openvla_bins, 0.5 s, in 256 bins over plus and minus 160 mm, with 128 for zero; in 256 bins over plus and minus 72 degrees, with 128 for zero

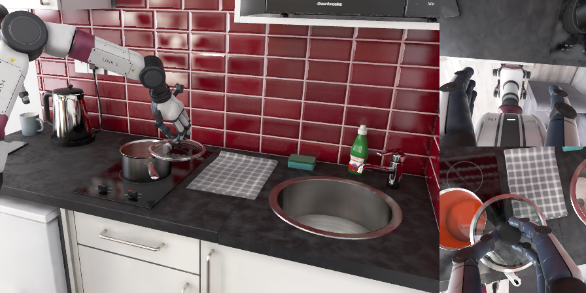R -130 -36 1252, 23 71 66, 90 10 -42, 34, tips 0 -31 144, 23 3 147, 0 21 146, -23 3 142. L -647 -151 1223, -2 94 35, 94 14 -32, 126, tips 0 76 145, 23 -74 147, 0 -74 147, -23 -74 147. Camera 587, 2 -94 -35

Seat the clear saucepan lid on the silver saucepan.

57 106 189 128 129 126 39 128 128 128 128 128 128 128 128 128 128 128 128 128 128 128 128 128 128 255 128 128 128 128 128 128 128 128 128 128 128 128
